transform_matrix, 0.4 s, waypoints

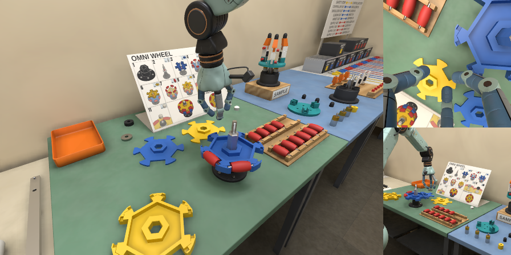R 484 -53 130, -2 -20 -98, 15 97 -20, 32, tips 0 -38 146, 14 8 147, -15 8 148. Base. Camera 183 350 376, 62 -60 -51, -71 -71 -2
matrix: -0.988 0.152 -0.025 0.484 0.154 0.967 -0.203 -0.053 -0.007 -0.204 -0.979 0.130; gripper: 0.032; thumb: 0.000 -0.038 0.146; index: 0.014 0.008 0.147; middle: -0.015 0.008 0.148
base: 0.000 0.000 0.000

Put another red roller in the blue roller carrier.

matrix: -0.987 0.163 0.006 0.475 0.162 0.986 -0.035 -0.163 -0.011 -0.034 -0.999 0.130
